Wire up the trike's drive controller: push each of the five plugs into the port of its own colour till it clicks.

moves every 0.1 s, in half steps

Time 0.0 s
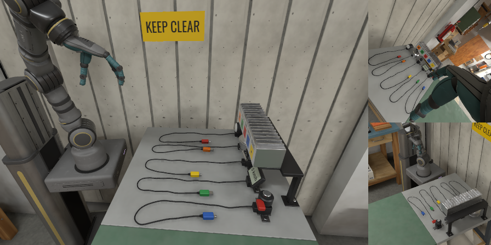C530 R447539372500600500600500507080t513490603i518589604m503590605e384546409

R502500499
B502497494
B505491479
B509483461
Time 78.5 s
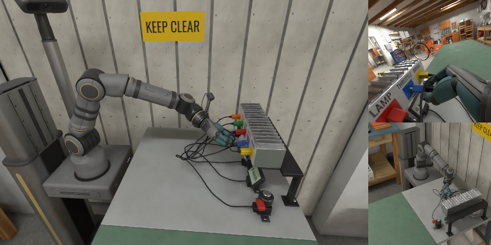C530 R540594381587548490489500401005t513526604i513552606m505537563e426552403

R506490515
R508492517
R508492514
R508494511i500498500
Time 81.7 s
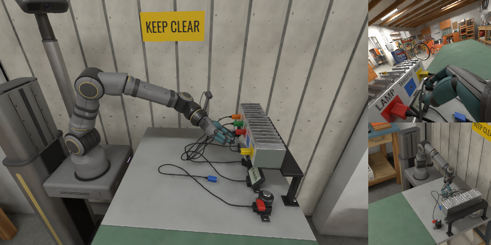C530 R539593383587548491490500401013t513521605i513556605m505537563e425551404

R500510497
hold
R502504499
hold
hold
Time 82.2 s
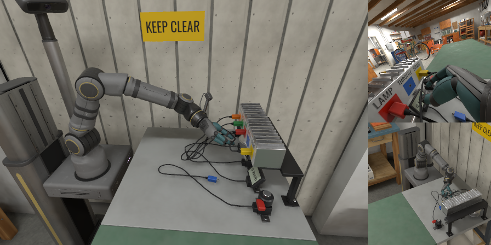C530 R539595383587548491490500401012t513522605i513556605m505537563e425551403

hold
R484500499502502506500t500497500i500503500
R467498500502504513500t500494500i500506500
R440500500504508522500
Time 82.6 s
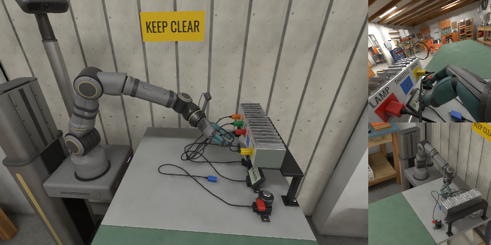C530 R537595383586550490489500401015t513520605i513559605m505537563e424550404

R418502501504510529500
R402512496506512535500
R396518491507514540500
R395522487507514540500
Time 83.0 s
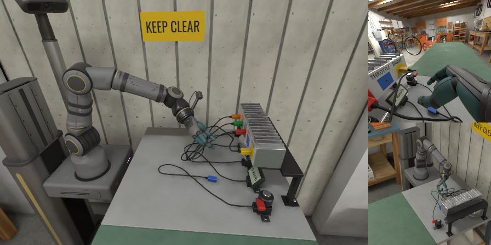C530 R523597383576563487483500401020t513516605i513562605m505537563e415547406

R402524486509514538500
R419520489507512532500
R440514490505508524500
R465508494504506515500
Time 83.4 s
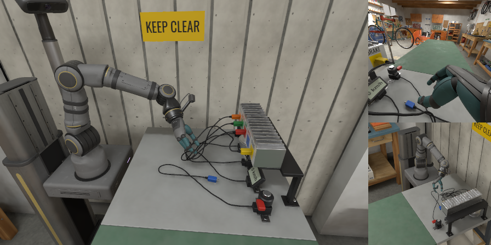C530 R509600381563576485477500403020t513516605i513562605m505537563e408545409

hold
R493502498501502504500
hold
hold
R502500499
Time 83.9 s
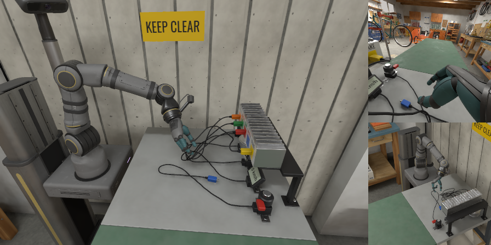C530 R507601380560579485475500403020t513516605i513562605m505537563e407545410

hold
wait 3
R518506494
R539514488
R564532482
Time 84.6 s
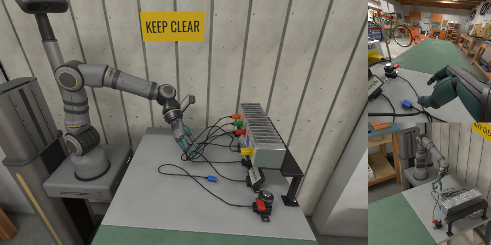C530 R508601380560579485475500403020t513516605i513562605m505537563e410546409

R579552478
R568574481
R550590487t500502500i500498500
R525598494t500506499i500497500m500500499
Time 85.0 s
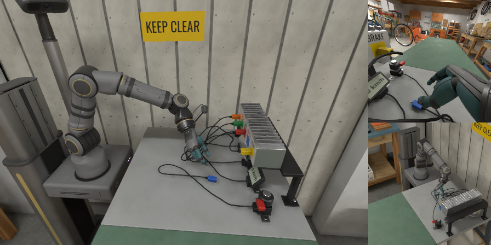C530 R519611377559579485475500403020t513516605i513562605m505537563e422550403

R512600496t500504500i500499500
R506590498t500505500i500496500
R506576498t500504500i500496500
R510556497t500504500m500500501
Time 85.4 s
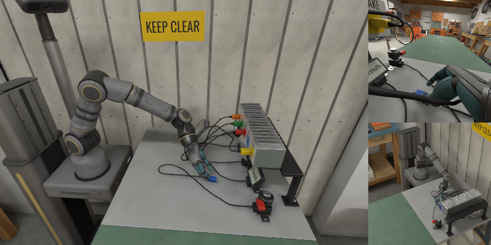C530 R521625377560579485475500403013t513522605i513558605m505537562e429553401

R512542496t500504500i500496500
R510526497t500504500i500496500
Rt500504500i500496500
Rt500504500i500496500
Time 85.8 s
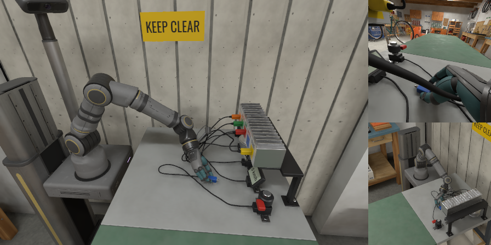C530 R522631376560579485475500403007t513526605i513555605m505537563e432555401

Rt500502499i500497499
Rt500507498i501492498m500500498
Rt501512496i502488496m500500497
R499496498t501513496i502488496
R499482498t501513496i502487496m500500497
R499462498
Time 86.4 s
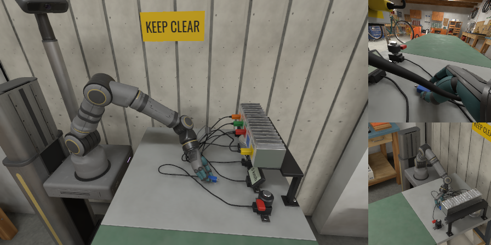C530 R522631376560579485476500403005t513527604i513553605m505537560e432555401

R497430500m500500497
R497400502
R499380508500496500500
R504370515500490500500i502488496m500500497
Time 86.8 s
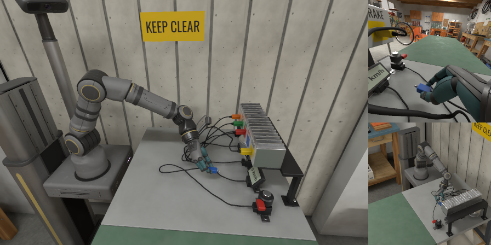C530 R522618377560579485476500403005t513527604i513553605m505537557e427552402

R511372522500482500500
R518380527500474500500
R518404527500474500500m500500498
R515430524500478500500
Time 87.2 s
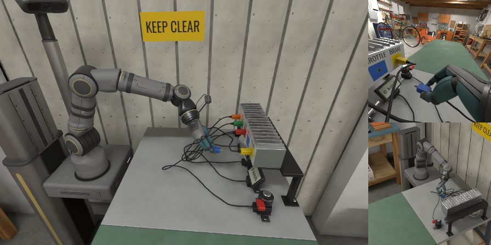C530 R524599381561579492487500401005t513527604i513553605m505537554e420549404

R511458514
hold
hold
hold
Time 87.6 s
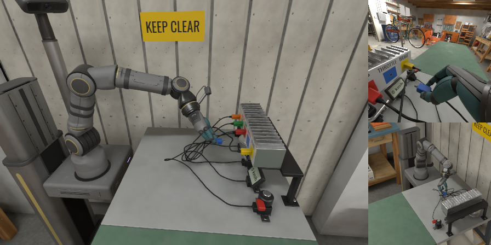C530 R525594383561579495492500400005t513527604i513553605m505537553e419548405

hold
hold
hold
hold
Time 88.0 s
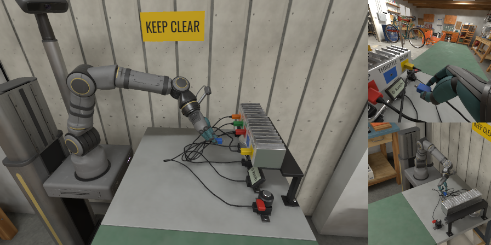C530 R525594383562579495492500400005t513527604i513553605m505537553e419548405

hold
hold
hold
R513500498500500503500
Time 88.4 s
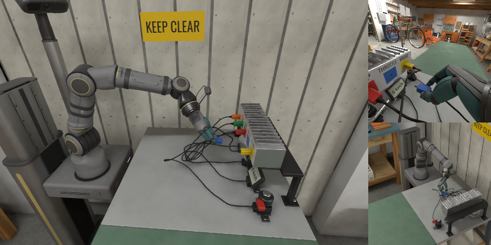C530 R525594383562579495492500400005t513527604i513553605m505537553e419548405

R528500497
R545500493501500504500
R555500493501500504500
R557498492
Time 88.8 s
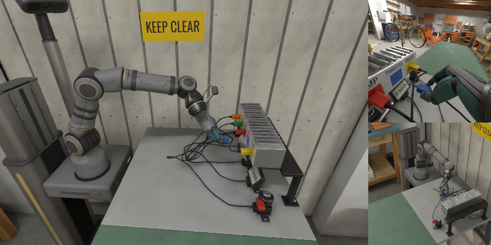C530 R532594382560580495492500400005t513527604i513553605m505537553e425551403

R555496493
R549494495
R542494496
R528494497
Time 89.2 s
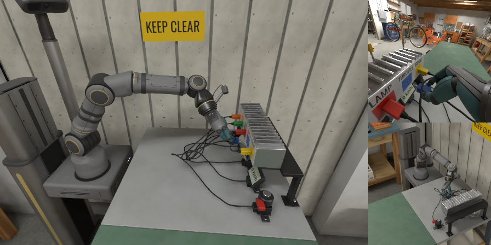C530 R539593382559581495492500400005t513527604i513553605m505537553e433555401

hold
hold
hold
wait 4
R510498500498502501500
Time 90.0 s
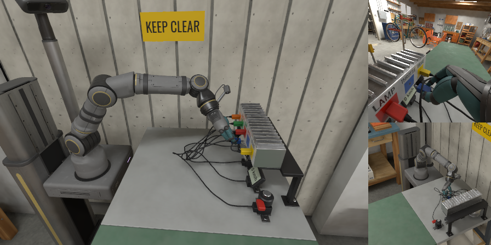C530 R540593381559580495492500400005t513527604i513553605m505537553e434557401

R517498500500502503500
R523498500500502503500
R522500499500502500500
R516500498500502493500
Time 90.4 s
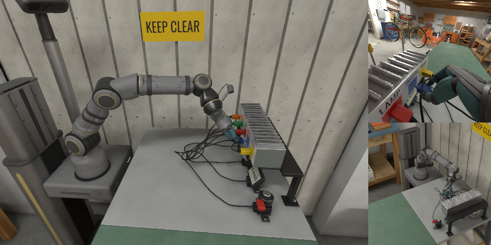C530 R543593381558581494491500400005t513527604i513553605m505537553e438559401

R512502499498502481500
R507502500497502470500
R503504500494502459500
R501506502495502454500
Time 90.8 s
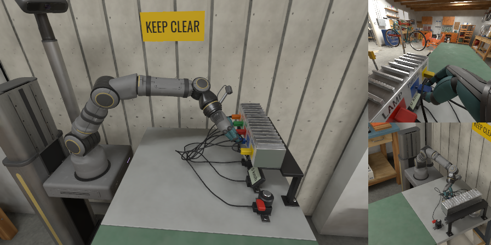C530 R544593381568573492489499401005t511527604i513553605m505537553e436557402

R501506502494500449500
R501508502496500448500
R501508502496498448500
R498508501496498448500
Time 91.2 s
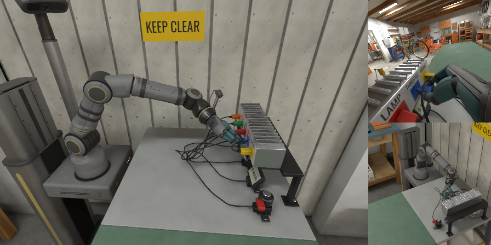C530 R545593381585552490488499401004t511528604i513553605m505537553e431554404

R500510503496498448500
R501508502496498448500
R501510502497498450500
R501506502498498464500
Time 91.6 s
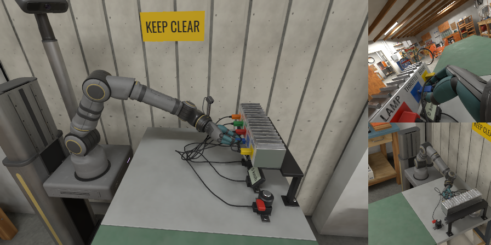C530 R544593381596527489489500401004t510528604i513553605m505537553e430553405

hold
R503498500500500490500
hold
R503498500
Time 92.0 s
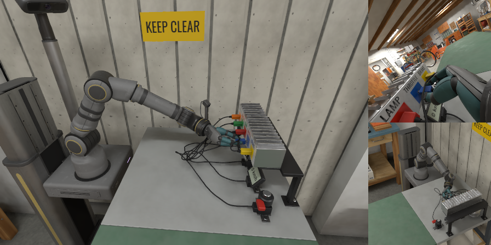C530 R544594381598519489489500401004t510528604i513553605m505537553e431554405

hold
hold
R503498500500500493500
R503498500499500488500
R503496500498498484500
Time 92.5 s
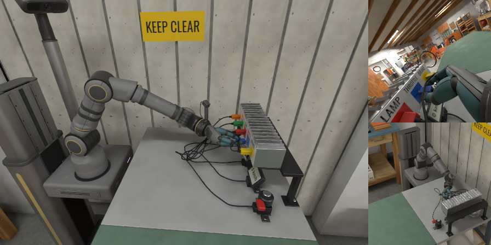C530 R544594381598516489489501401004t510528604i513553605m505537553e431554405

R503496500499498486500
R503496500499500496500
R503494500501500504500
R503494500500500507500
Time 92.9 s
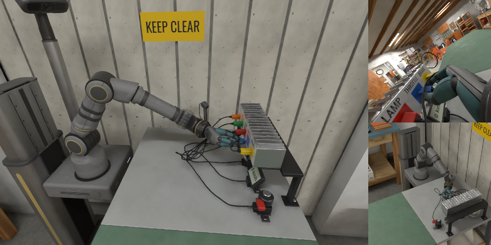C530 R544593381599513489489500401004t509528604i513553605m505537553e432554405

hold
hold
hold
hold
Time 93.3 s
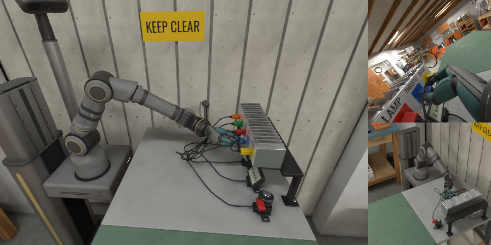C530 R544593381598515489489501401004t509528604i513553605m505537553e431554405

Rt505517494i503483494m500501500
R504498499t507527488i505474488m500501501
R506496501t508533483i506468482
R507496500
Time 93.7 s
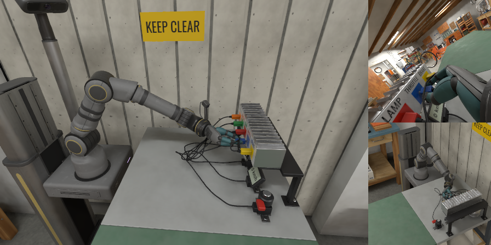C530 R545593381598515489489501401003t509529604i513552605m506538553e431554405

R510498500i507468482
R513498500
R514498502t509533483m499500500
R516498501
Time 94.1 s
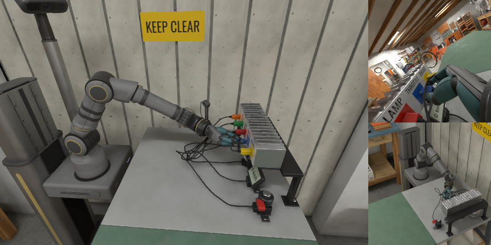C530 R545593381598515489489501401003t506529603i513552605m505538552e432555405

hold
hold
hold
hold
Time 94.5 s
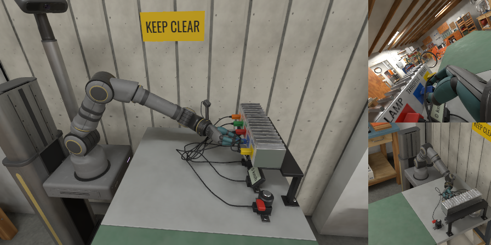C530 R545593381598515489489501401003t505529603i513552605m505538552e432555405

R514500502
R516500501
R518502501
R520502503
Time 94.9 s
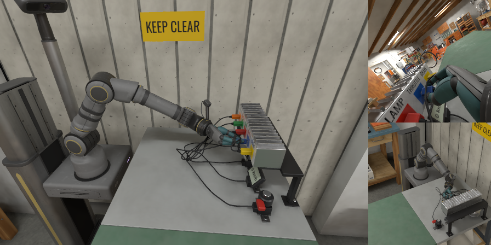C530 R546593381598515489489501401002t503530603i513551604m505538552e433555405

R521502502
R522502503
hold
hold
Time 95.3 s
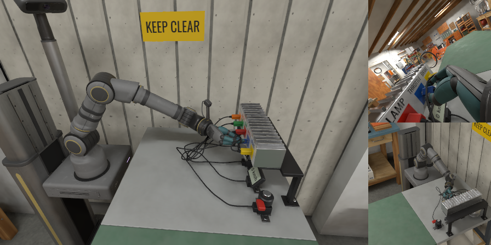C530 R546592381598515489488501401001t502530602i514551604m505538552e433555405

hold
R521504502
R522504503
R524504502
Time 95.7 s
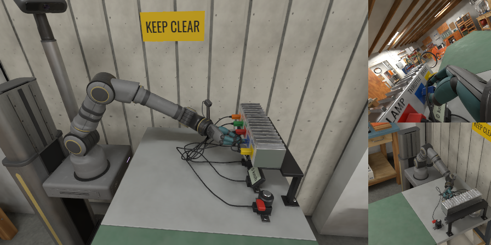C530 R546592381598515488488500401001t501530602i514550604m505538552e434556405

hold
R524504502
hold
hold
R511504502
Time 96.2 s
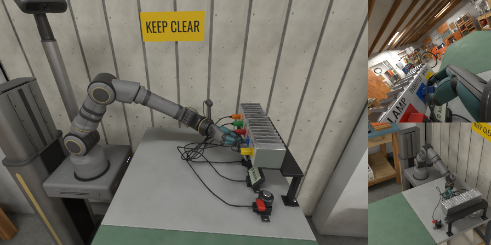C530 R547592381598515489488500401001t501530602i514550604m505538552e434556405

R504502502
R500502500
R499500498
hold
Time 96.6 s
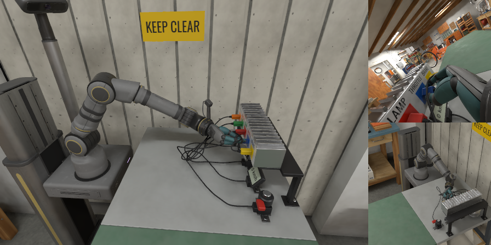C530 R547592381598515489489501401001t501530602i514550604m505538552e433555405

R500500500
hold
hold
R497500500
R496500498
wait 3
R502500499t514529487i505473486m501500501
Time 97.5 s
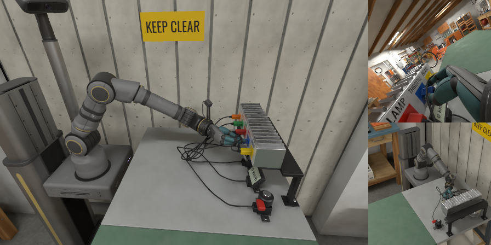C530 R547592381598515489489500401001t501530602i514550604m505538553e433555405

R503500498t512514496i501487495m501500502
R502500499t511494501i499505500m500499505
Rt511487502i499512501m500499508
Rt512486501i500513501m500500509
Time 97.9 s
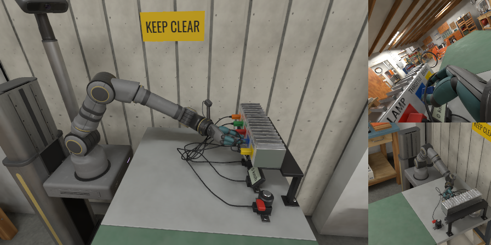C530 R547592381598515489489500401012t511522604i513557605m505536558e433555405

R499500498500500503500t508488501i500512501
R486498498500500507500t505492500i500508500m500502506
R469494498502500516500t503495500m499501505
R444488499504498525500t500497500m499501504
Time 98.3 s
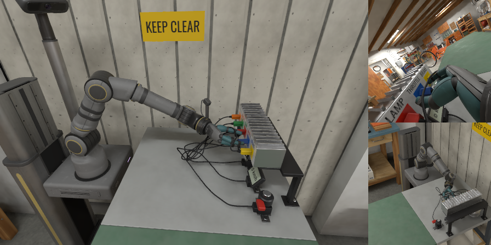C530 R544592381598519489489500401026t517513604i513566605m505537564e431554405

R427482503504498532500t498511499i501492499m500500499
R421476505505498539500t498525495i502478496
R424474505504498545500t501536488i504468489
R431470505505498546500t501530488i503473489m500500497
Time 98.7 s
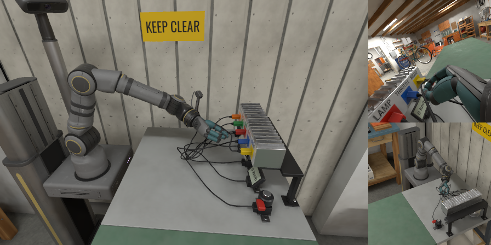C530 R534590382593536490490500401000t515534601i516547601m505537563e419548407

R434464505505498546500t498483504i497515504m500500499
R435452504505498546500t498473505i496523505
R436440505505498546500t499469505i497527504
R438430507505498546500t500477502i498520501
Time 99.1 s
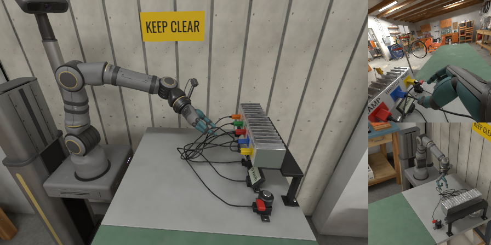C530 R522582383580560492490500400028t513512605i514568606m505537562e409545409

R439428506505496546500t500487500
R449436506503496540500
R461448505504496532500
R475468504503498520500
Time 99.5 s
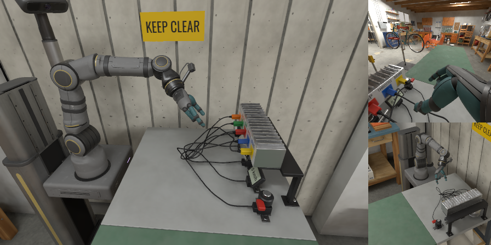C530 R513573384566575495492500400041t513503604i513576606m505537562e404545410

Rt500499500
hold
hold
hold
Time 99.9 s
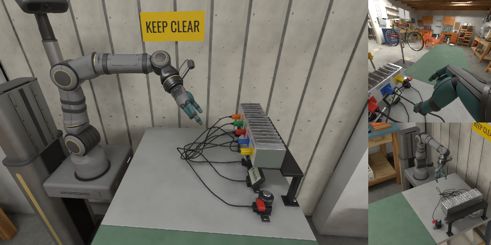C530 R512572384564577495492501400042t513502604i513576606m505537562e404545410

hold
hold
hold
hold
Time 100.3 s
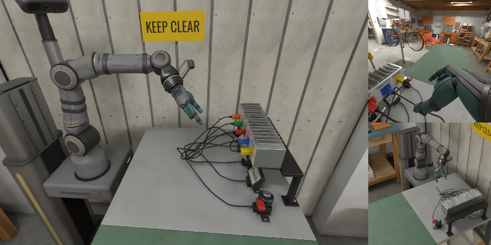C530 R512572384564577495492500400042t513502604i513576606m505537562e404545410

hold
hold
hold
hold
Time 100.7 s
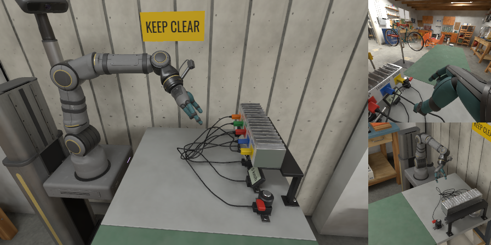C530 R512572384564577495492500400042t513502604i513576606m505537562e404545410

done
